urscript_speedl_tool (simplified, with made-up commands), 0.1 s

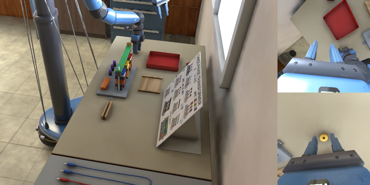R 21 863 1593, 0 100 0, 42 0 91, 44. L 175 621 1614, 25 97 -5, -81 18 -56, 42. Base. Camera 1672, 2 61 79, 100 -4 0

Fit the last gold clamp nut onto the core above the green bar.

right: speedl(in_tool([-0.001, 0.002, 0.031, 0.03, 0.01, 0.00]), a=5)
right: rq_move(243)
left: speedl(in_tool([0.000, 0.000, 0.000, 0.00, 0.00, 0.00]), a=5)
left: rq_move(142)
set_base([0.000, 0.000, 0.00])
